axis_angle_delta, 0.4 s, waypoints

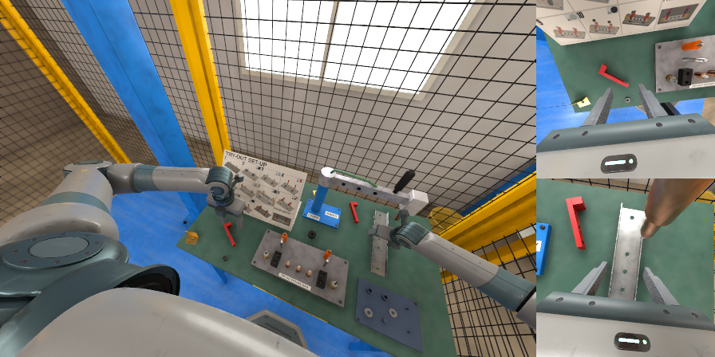R 664 -309 879, 44 -2 -90, -5 -100 0, 84. L 403 305 1013, 0 0 -100, 0 -100 0, 60. Base. Camera 129 31 1668, 63 26 -73, 39 -92 0

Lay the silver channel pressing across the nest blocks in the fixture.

right position: 0.0 0.1 -0.6; rotation: 0.19 -0.87 0.45 0.1
left position: 0.0 0.0 0.0
base: 0.0 0.0 0.0
